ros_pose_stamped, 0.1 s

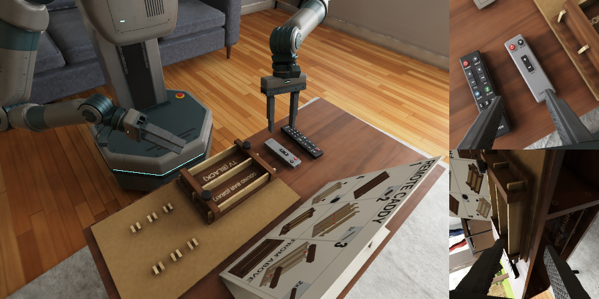R 441 -88 481, 70 60 -38, -51 4 -86, 61. L 574 222 500, 29 -8 -95, -37 -93 -4, 64. Camera 915 -307 1014, -52 44 -73, 62 79 3
right_pose: {position: {x: 0.4415, y: -0.0882, z: 0.4812}, orientation: {x: -0.679, y: 0.481, z: -0.137, w: 0.538}}
right_gripper: {position: 0.0609}
left_pose: {position: {x: 0.5744, y: 0.2222, z: 0.4999}, orientation: {x: 0.971, y: -0.187, z: 0.151, w: 0.010}}
left_gripper: {position: 0.0637}

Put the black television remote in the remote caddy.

right_pose: {position: {x: 0.4292, y: -0.0754, z: 0.4696}, orientation: {x: -0.651, y: 0.457, z: -0.237, w: 0.558}}
right_gripper: {position: 0.0629}
left_pose: {position: {x: 0.5776, y: 0.2696, z: 0.4914}, orientation: {x: 0.975, y: -0.103, z: 0.194, w: 0.012}}
left_gripper: {position: 0.0657}
